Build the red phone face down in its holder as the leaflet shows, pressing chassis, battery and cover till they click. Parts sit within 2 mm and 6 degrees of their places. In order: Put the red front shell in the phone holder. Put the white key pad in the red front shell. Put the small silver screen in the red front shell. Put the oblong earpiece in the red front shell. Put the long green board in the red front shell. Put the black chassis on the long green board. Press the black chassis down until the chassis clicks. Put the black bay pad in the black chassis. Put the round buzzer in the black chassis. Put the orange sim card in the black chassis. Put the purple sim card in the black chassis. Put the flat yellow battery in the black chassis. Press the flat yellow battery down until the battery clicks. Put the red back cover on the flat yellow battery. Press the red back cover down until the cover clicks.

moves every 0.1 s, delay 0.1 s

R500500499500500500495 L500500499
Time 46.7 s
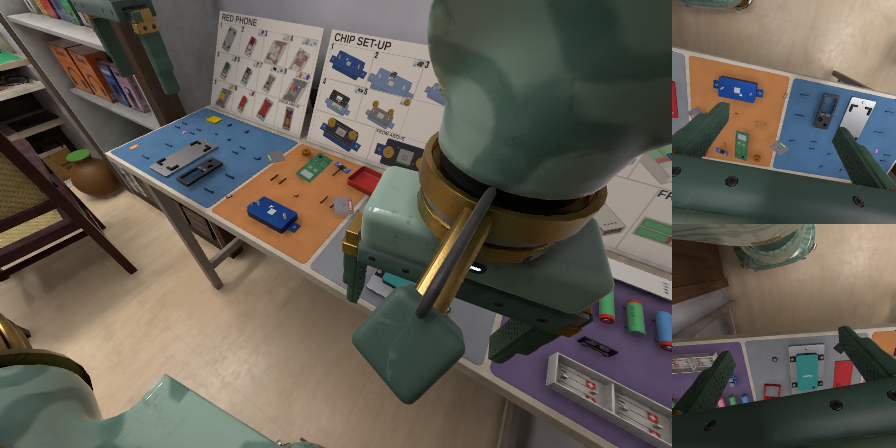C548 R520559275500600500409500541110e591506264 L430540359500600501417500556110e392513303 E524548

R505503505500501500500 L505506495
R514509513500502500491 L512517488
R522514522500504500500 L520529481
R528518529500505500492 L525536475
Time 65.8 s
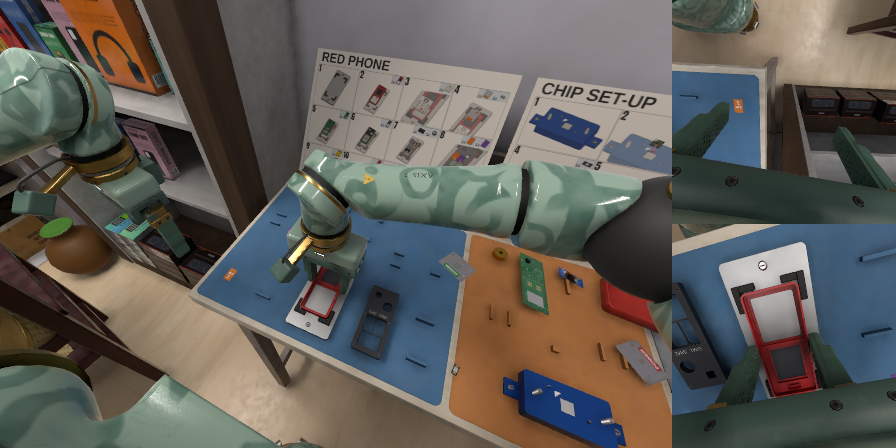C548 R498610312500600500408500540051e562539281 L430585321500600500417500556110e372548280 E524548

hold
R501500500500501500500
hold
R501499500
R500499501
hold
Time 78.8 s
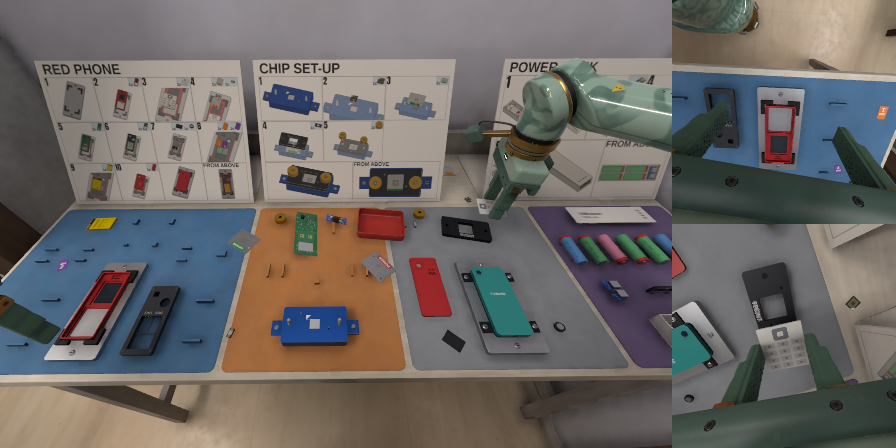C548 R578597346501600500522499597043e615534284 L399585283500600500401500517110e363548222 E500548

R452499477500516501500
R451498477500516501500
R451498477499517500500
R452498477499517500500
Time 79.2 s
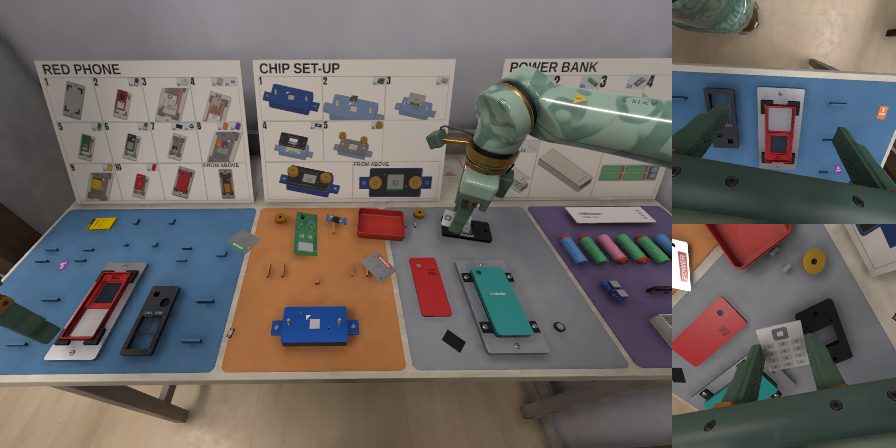C548 R557597337500600501545499589043e611535288 L399585283500600500401500517110e363548222 E500548

R453498477500516500500
R452498477500516501500
R452499477500517501500
R452499478500517500500
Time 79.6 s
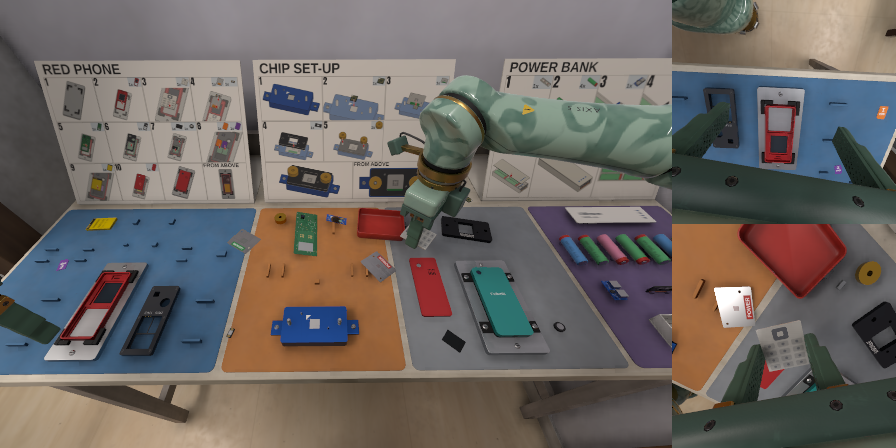C548 R536596327500600500566500576043e601536295 L399585283500600500401500517110e363548222 E500548

R452499477500517500500
R452499477500517501500
R452499478500517501500
R452499478500516500500
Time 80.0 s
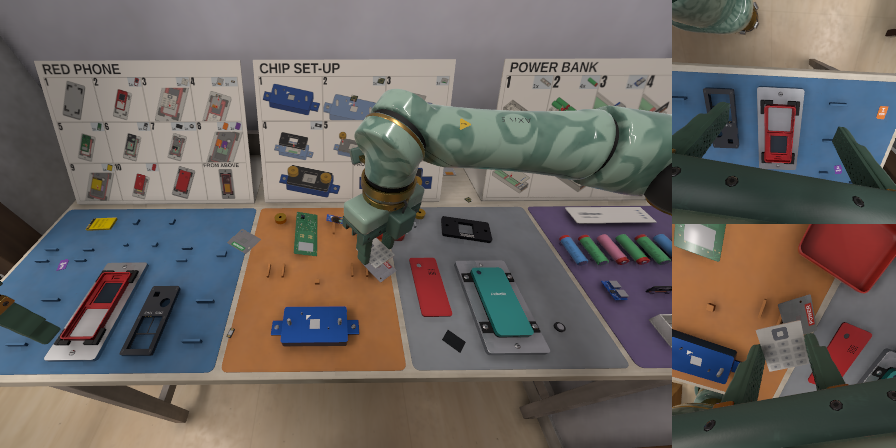C548 R516596318500600501582499557043e586539302 L399585283500600500401500517110e363548222 E500548

R453500478500516500500
R452500477500516501500
R453500477500517501500
R453500478500517500500e452510499
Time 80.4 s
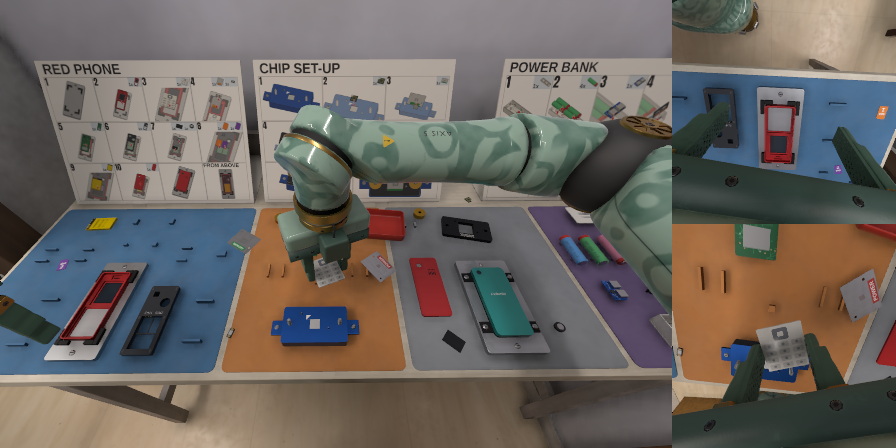C548 R495596308500600501594499535043e567542305 L399585283500600500401500517110e363548222 E500548

R452500478500516500500
R455500479500515500500
R460500481501514501500
R471500486501510501500
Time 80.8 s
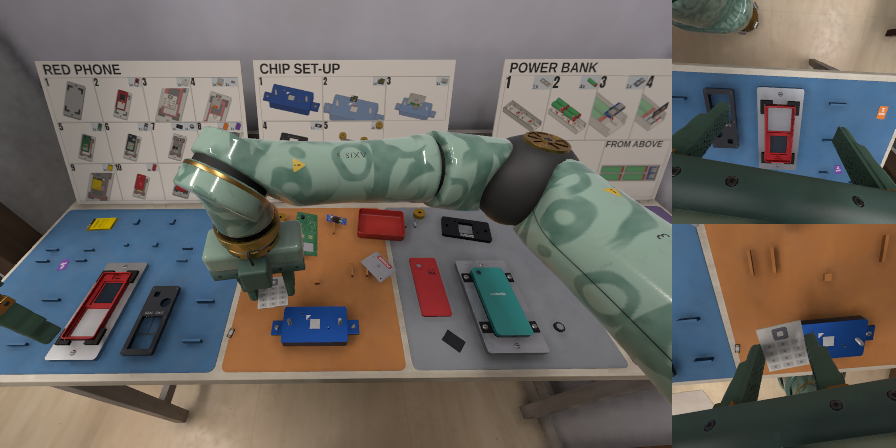C548 R475596299501600500599499512043e547545304 L399585283500600500401500517110e363548222 E500548

R481500491500506501500
R491500496500503501500
hold
hold
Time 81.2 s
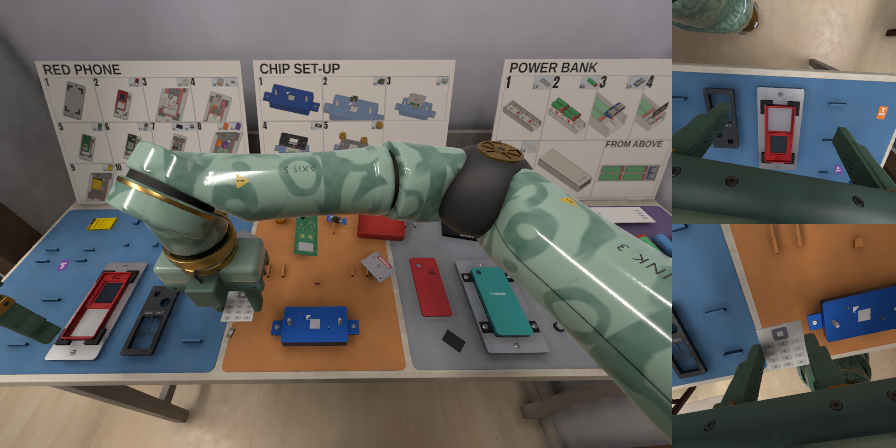C548 R466596295501600501600499501043e538546302 L399585283500600500401500517110e363548222 E500548

hold
hold
hold
R501500500
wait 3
B500501500
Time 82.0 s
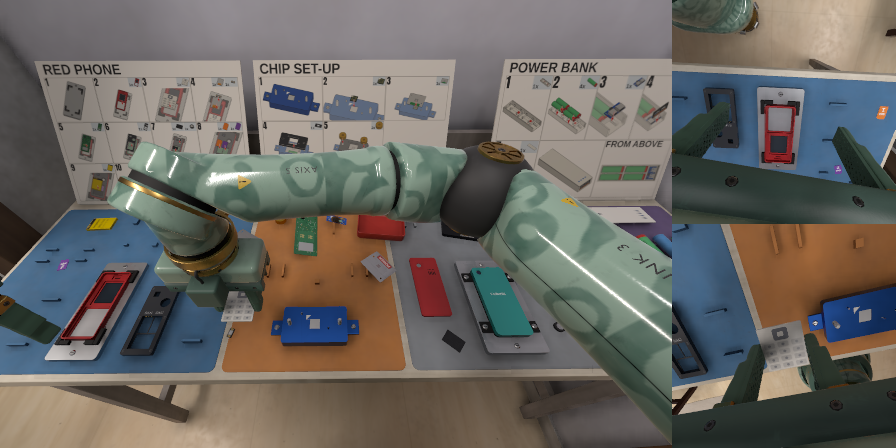C548 R466596295500600501600500501043e538546302 L399585283500600500401500517110e363548222 E500548

B500507500
B500515500
B500523500
R498500499500500499500 B501530500
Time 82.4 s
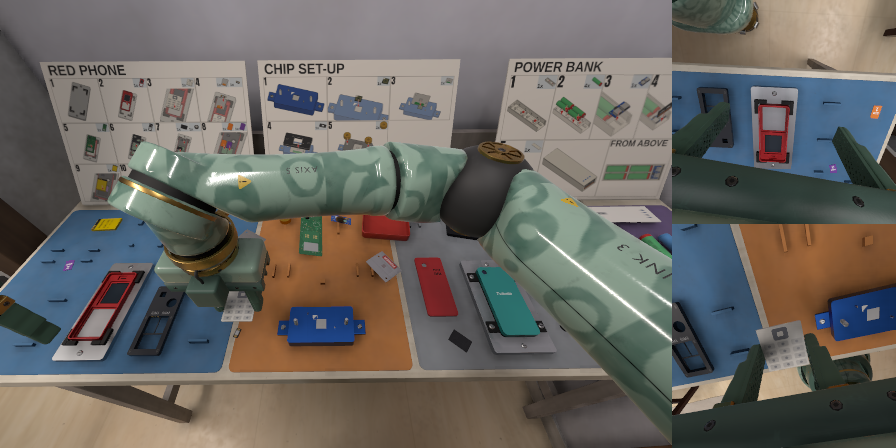C548 R466596295500600501600500501043e539546302 L399585283500600500401500517110e364548222 E500548

B501537500
B501543500
B501547500
B501550500
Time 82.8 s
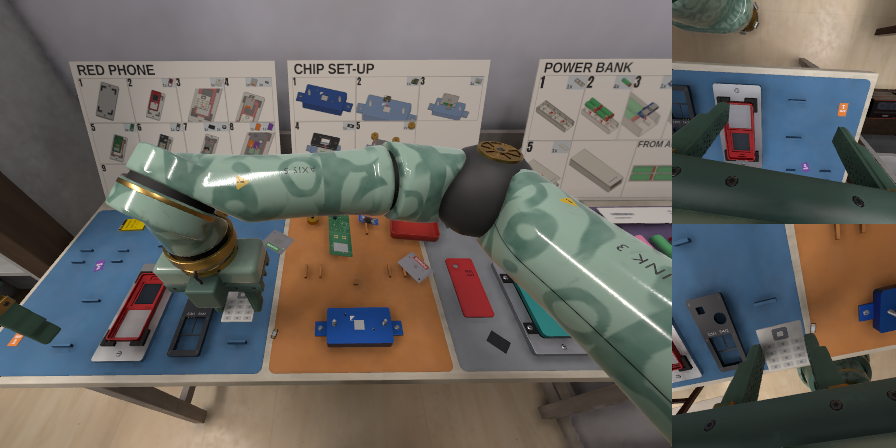C548 R466596295501600501600499501043e540546302 L399585283500600500401500517110e366548222 E500548

B501551500
B501551500
B500550500
B500547500
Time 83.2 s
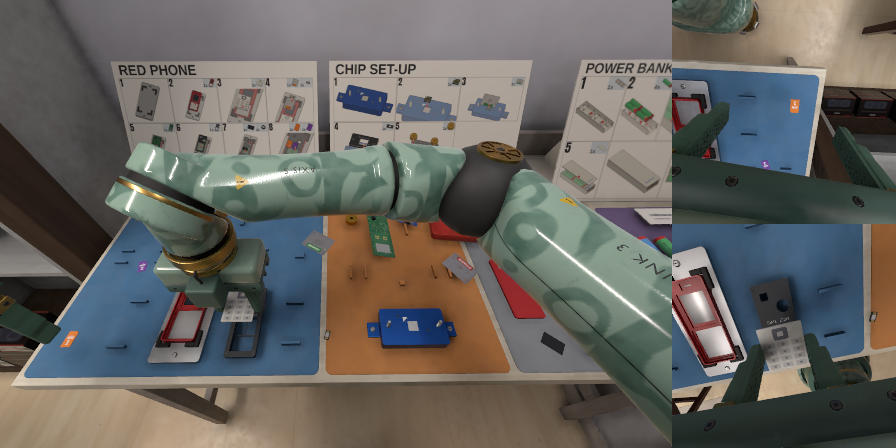C548 R466596295501600501600499501043e540546302 L399585283500600500401500517110e366548222 E500548

B501542500
B501537500
B500531500
B500524500
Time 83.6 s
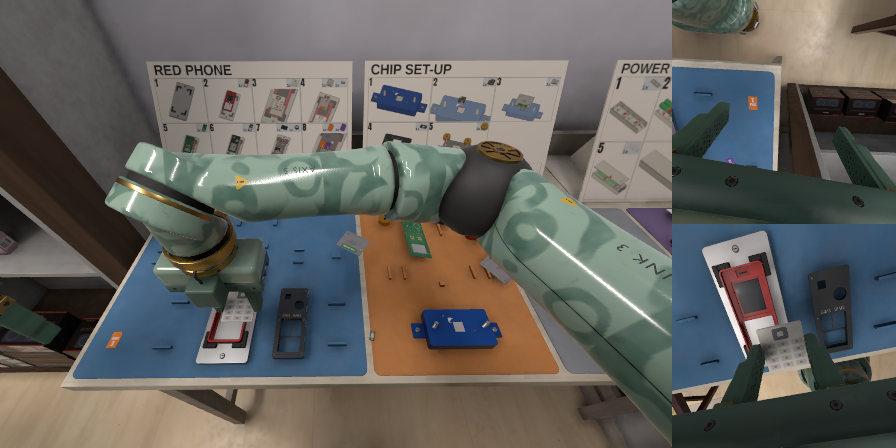C548 R466596295501600501600499501043e539546301 L399585283500600500401501517110e365548222 E500548

B500516500
B500507500
hold
hold
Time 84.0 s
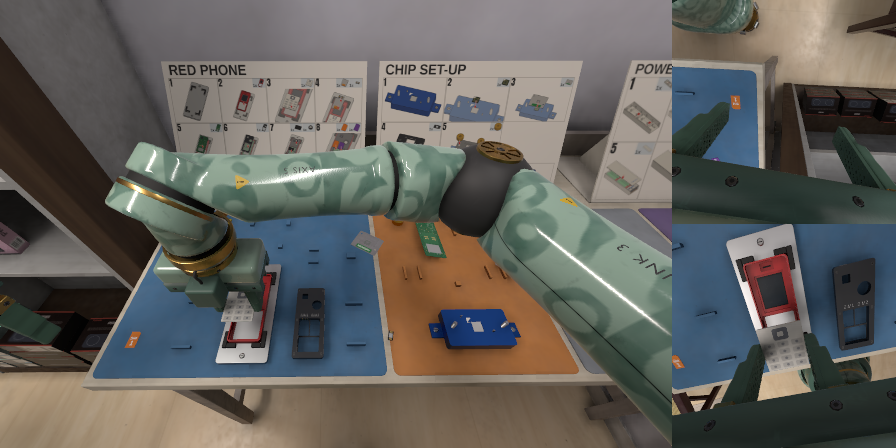C548 R466596295501600501600499501043e538546301 L399585283501600500401501517110e364548222 E500548

hold
hold
R499510498
R498520497
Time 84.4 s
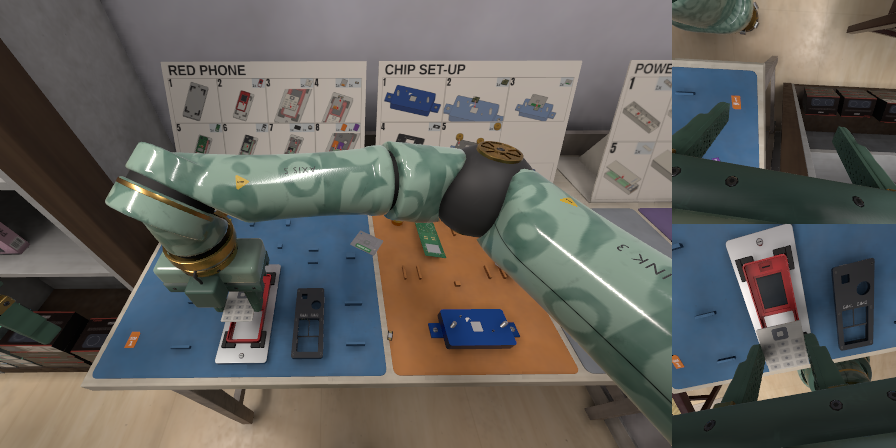C548 R466597295501600501600499501043e538546302 L399585283500600500401500517110e363548222 E500548

R498522498
R499518499
R501510500
R501503500
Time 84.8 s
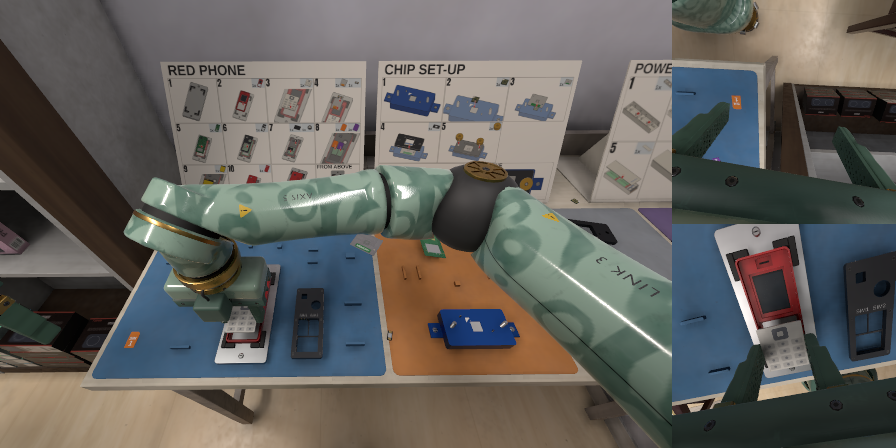C548 R465605294501600501600499501043e537551301 L399585283500600500401500517110e363548222 E500548

hold
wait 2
R499504499
R499509499501501501500
R499510499
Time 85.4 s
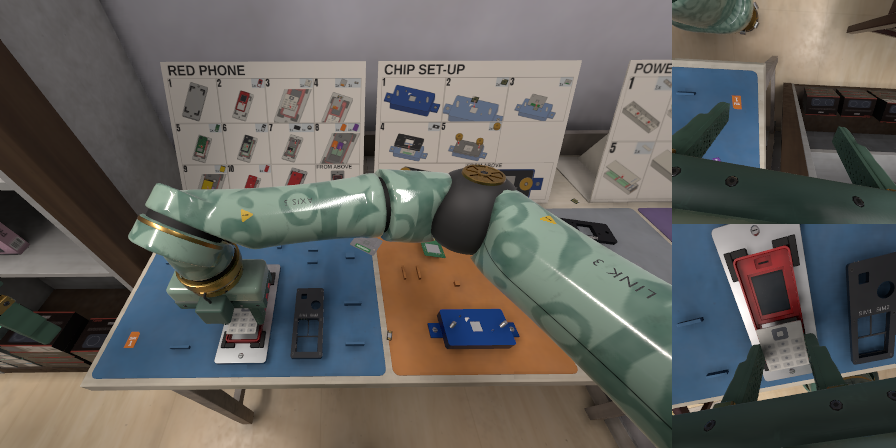C548 R465607294501600501600499501043e537552301 L399585283500600500401500517110e363548222 E500548

R500507499500500500500
hold
hold
R500500500
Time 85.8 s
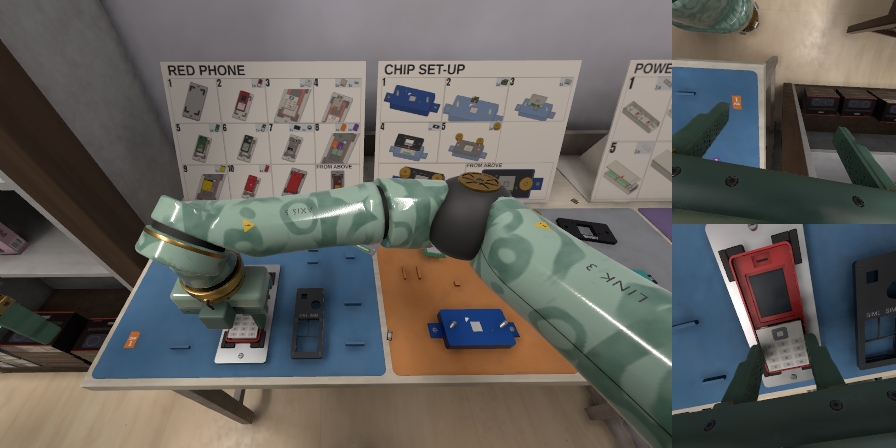C548 R465609294500600501600500501043e537554300 L399585283500600500401500517110e363548222 E500548

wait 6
R500499499
hold
hold
hold
hold
hold
R501500500
hold
hold
hold
R500499500500500500506
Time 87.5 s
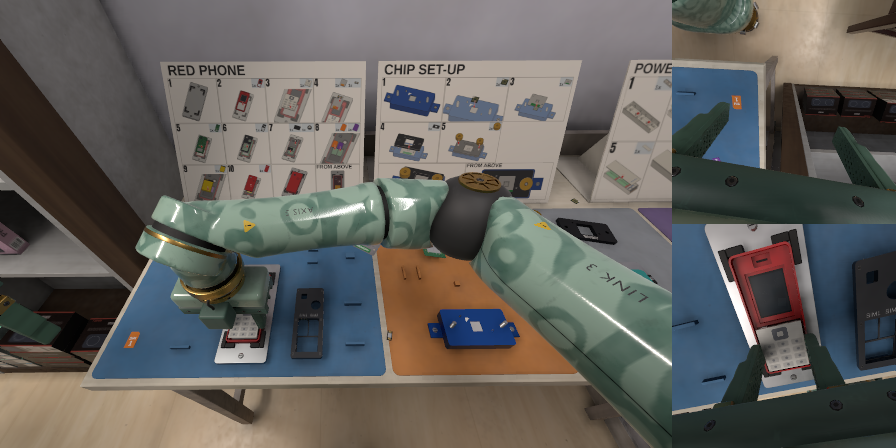C548 R465609294500600501600500501043e537554300 L399585283500600500401500517110e363548222 E500548

hold
hold
R500500499
R500497499
R500493499
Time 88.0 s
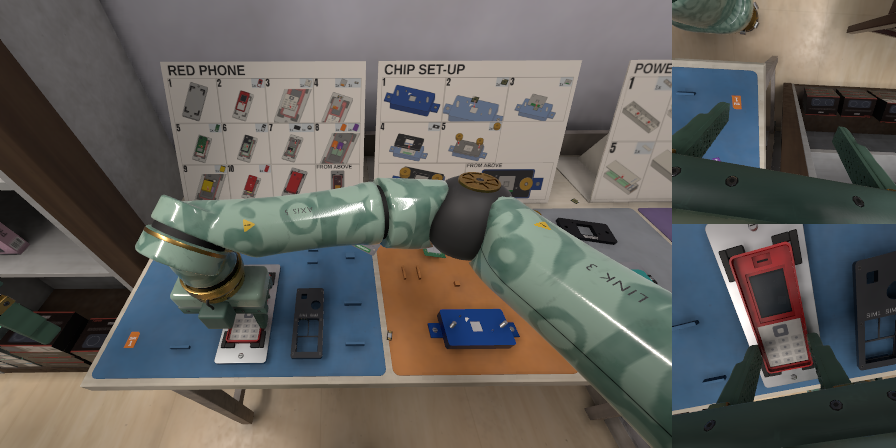C548 R465609294500600501600500501049e537554300 L399585283500600500401500517110e363548222 E500548

R500489500
R501489499
R501491499
hold
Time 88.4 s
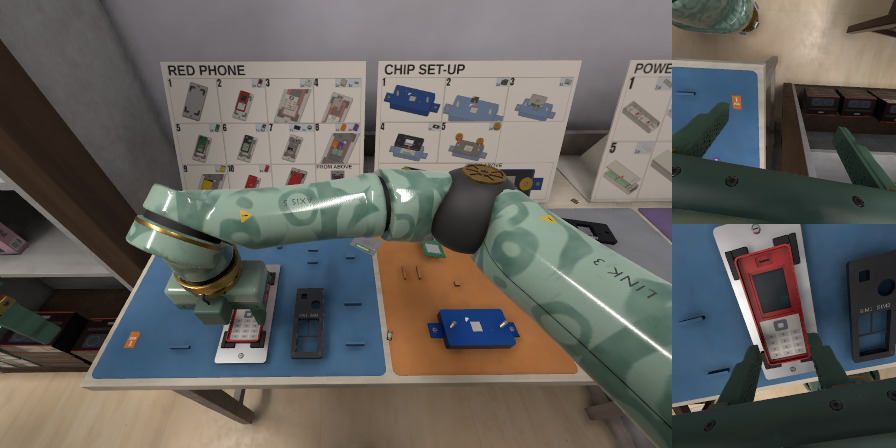C548 R465605294500600501600500501049e537552301 L399585283500600500401500517110e363548222 E500548

hold
hold
R504486502
R510474506501503501496
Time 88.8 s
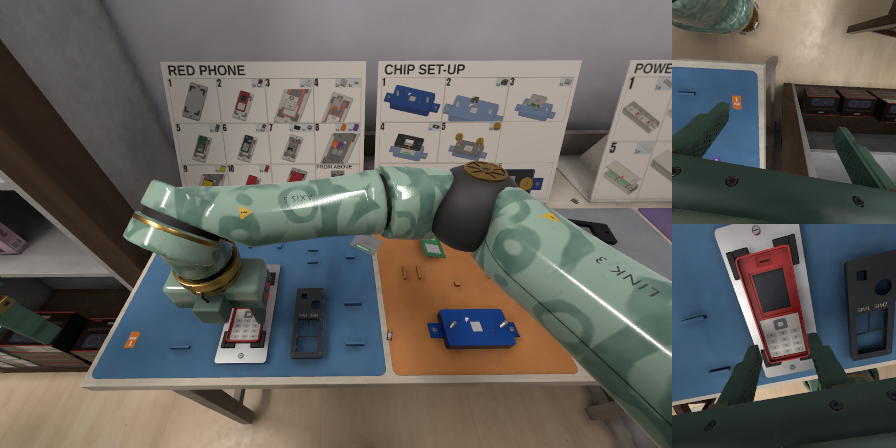C548 R465604294500600501600500501049e537551301 L399585283500600500401500517110e363548222 E500548

R523475515502510504500
R535484523502518508496
R542491529502521509500e557513507
R544494530502521509496
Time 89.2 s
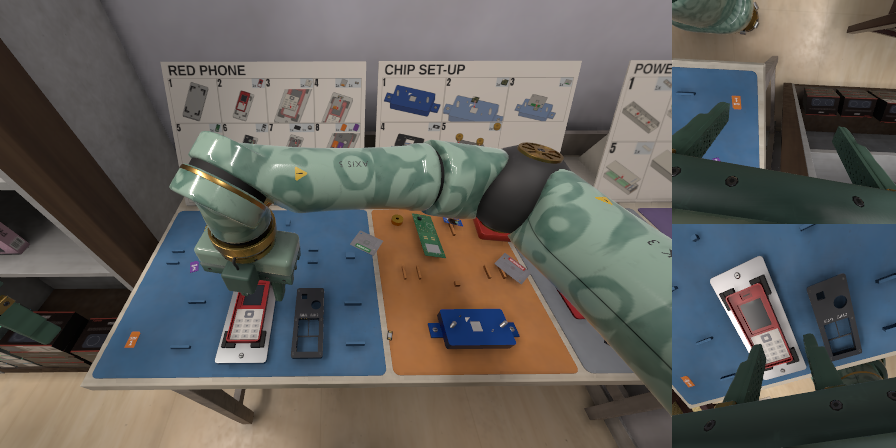C548 R476595302492600505598508483041e549548304 L399585283501600500401501517110e363548222 E500548

R544496530502520509500
R544496529502520508496
R545496530503520508500
R545495531504520507496
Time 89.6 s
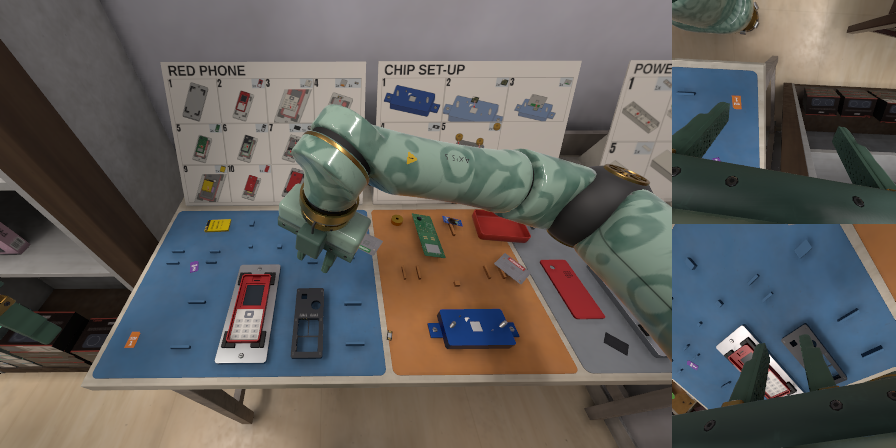C548 R495593314482598511587522455033e573554304 L399585283501600500401501517110e363548222 E500548

R545495531505520507500
R545495531506521507496
R546496531507521506500
R546495531507520506496
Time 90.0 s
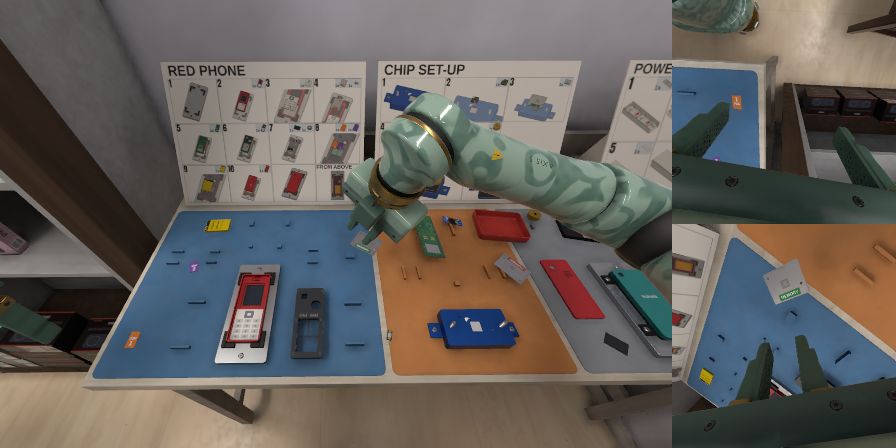C548 R514591328477594525567534434025e593557297 L399585283501600500401501517110e363548222 E500548

R546495531507520506500
R546496531507520505496
R547496532508521504500
R548496532509521503496
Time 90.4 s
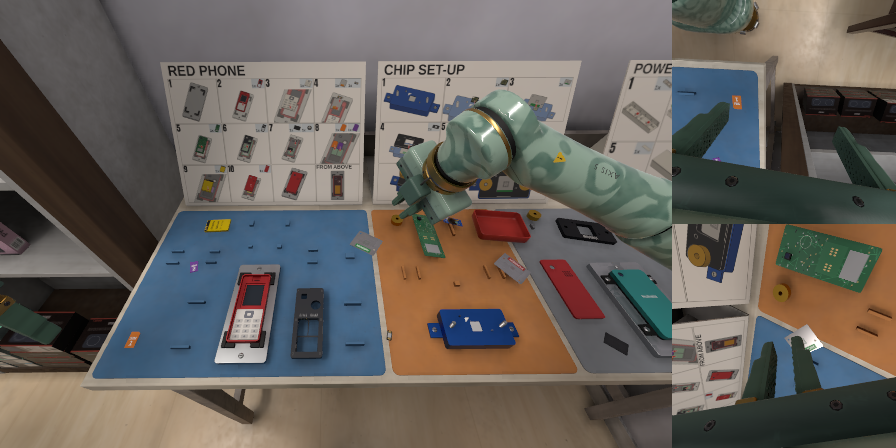C548 R534590341479589541542546422017e607559288 L399585283500600500401501517110e363548222 E500548

R548497531509521503500
R548497531509521502497e517496486
R545497529508520502500e514495488
R541496526508518502497e510499490
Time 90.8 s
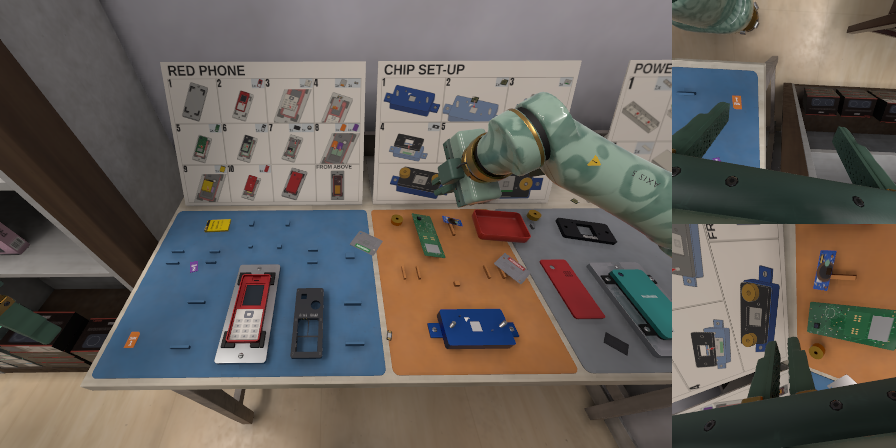C548 R554588354491582557516558420010e615560281 L399585283500600500401500517110e363548222 E500548

R531497520506513502500e506502493
R521499513504509501497
R510499506
hold
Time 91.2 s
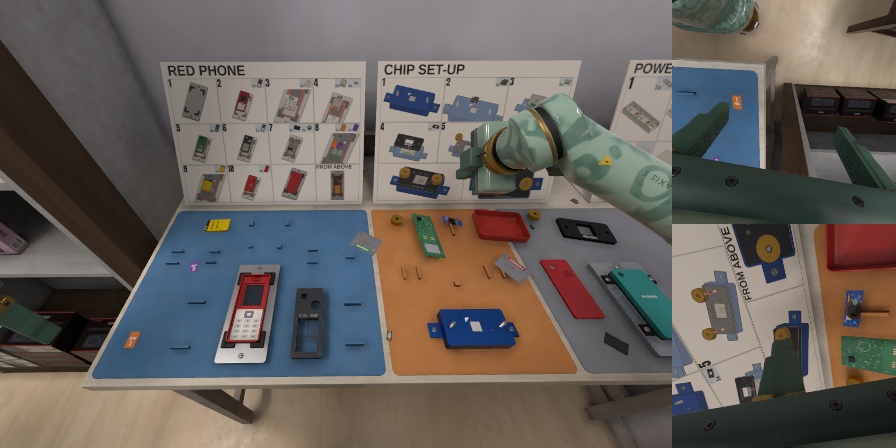C548 R566588362499577564500564423000e618560278 L399585283500600500401500517110e363548222 E500548

hold
hold
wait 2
B500498500
B501490500
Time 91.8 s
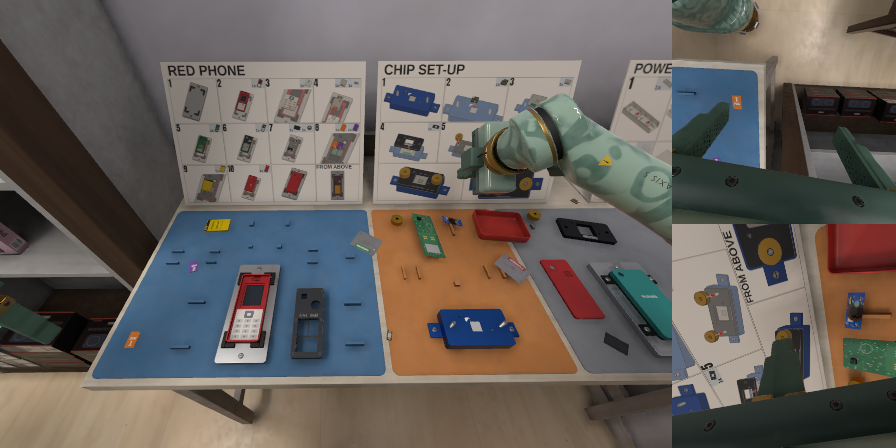C548 R566588362500577564500564423000e618560278 L399585283500600500401500517110e363548222 E500548

B503479500
B504468500
B505458500
R502500500 B505450500
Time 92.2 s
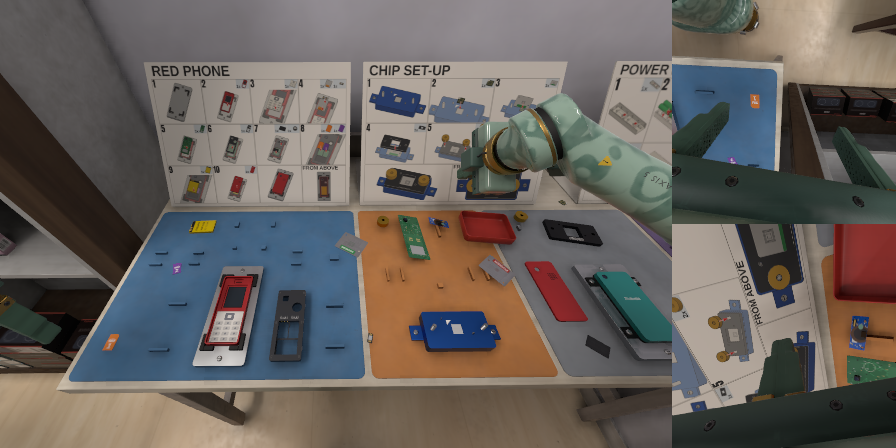C548 R566588362500577564500564423000e616560278 L399585283501600500401501517110e361548222 E500548

B506442500
B507438500
B508435500
B507434500
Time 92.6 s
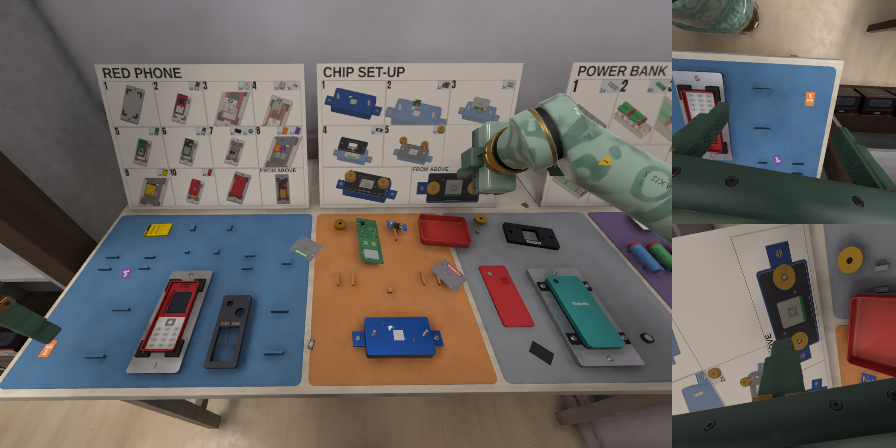C548 R566588362500577564500564423000e614560278 L399585283500600500401500517110e360548222 E500548

B507435500
B507440500
B506446500
B505453500
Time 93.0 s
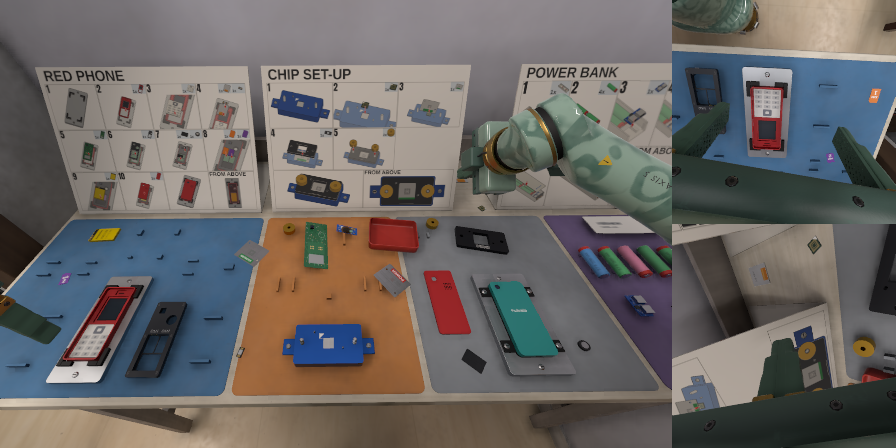C548 R566588362499577564500564423000e615560278 L398585283500600500401500517110e360548222 E500548

B504462500
B503472500
B502484500
hold
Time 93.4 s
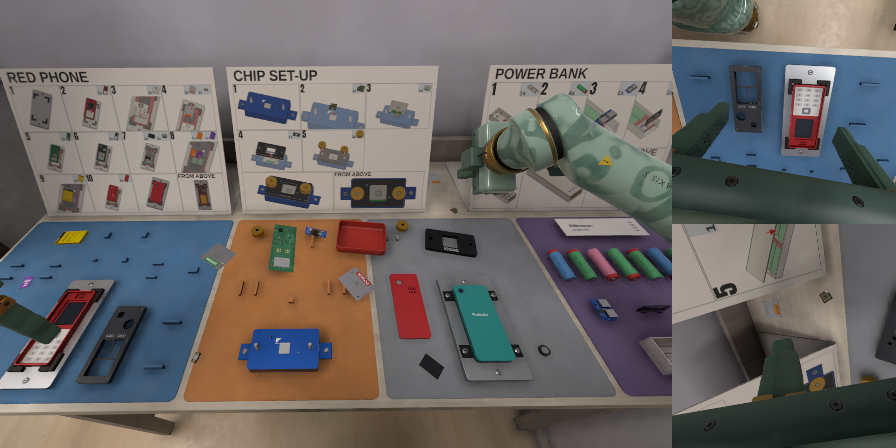C548 R566588362499577564500564423000e616560278 L398585283500600500401500517110e362548222 E500548

hold
hold
hold
hold
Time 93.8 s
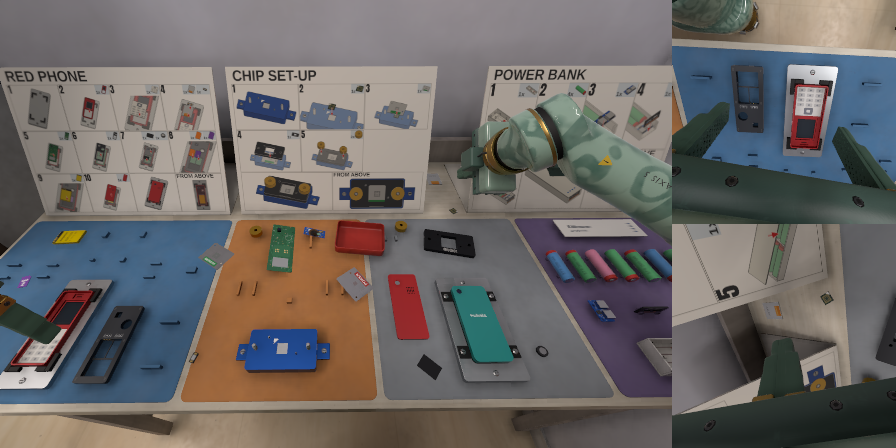C548 R567588362500577564500564423000e618560278 L399585283500600500401500517110e363548222 E500548

hold
R500507509
R500514519e492500508
R500519525e489501511
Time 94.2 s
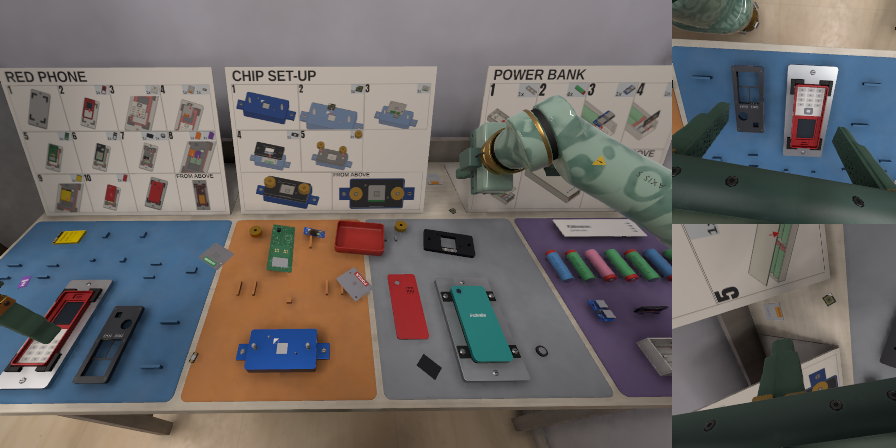C548 R567590365500577564500564423000e617560279 L399585283500600500401500517110e363548223 E500548

R501518527
R501520527
R501520526501501500500
R500521526e484503512
